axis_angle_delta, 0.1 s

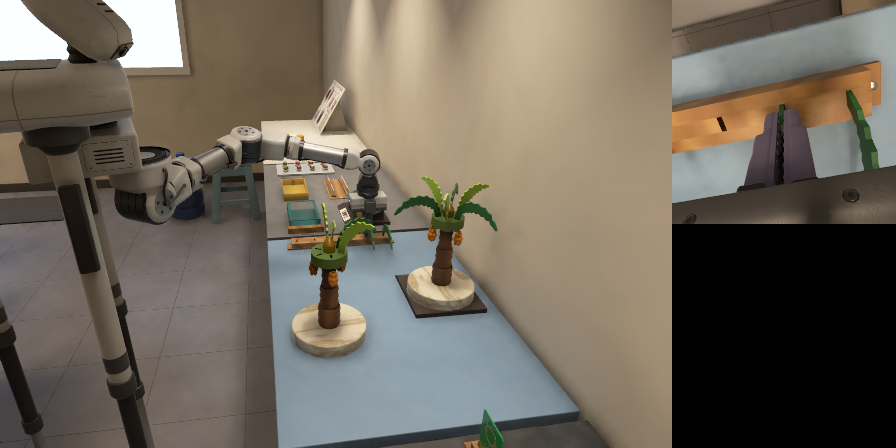R 865 78 45, 0 1 -100, 96 -27 0, 3. Base. Camera 204 -1087 674, 39 82 -41, 90 -43 0

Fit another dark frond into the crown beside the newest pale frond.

position: 0.0 0.0 0.6; rotation: -0.16 -0.97 -0.18 0.1; gripper: 0.0
base: 0.0 0.0 0.0
